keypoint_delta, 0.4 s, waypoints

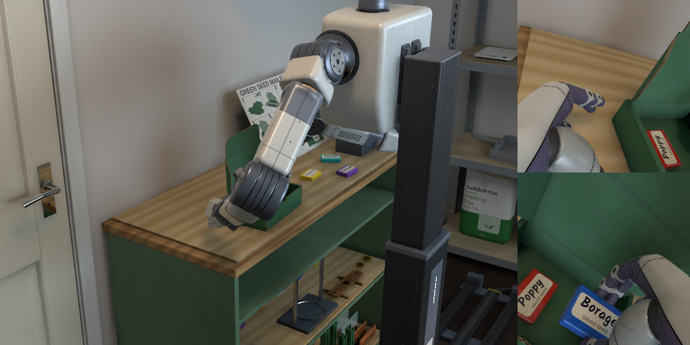R 50 791 1912, 0 100 0, -87 0 50, 43, tips 15 15 125, 23 72 126, 6 72 126, -10 43 56, -22 42 51. L -67 817 1725, 46 53 72, 86 -5 -51, 96, tips 15 12 123, 23 -106 124, 6 -107 125, -10 -40 66, -22 -39 60. Base. Camera 903, 0 38 93, 100 0 0

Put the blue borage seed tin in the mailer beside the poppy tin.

R490571507488500506514500492t502523496i500488498m499489497r500499500l501500501 L500500500t500500500i500500500m500500500r500500501l500500500 B500500500
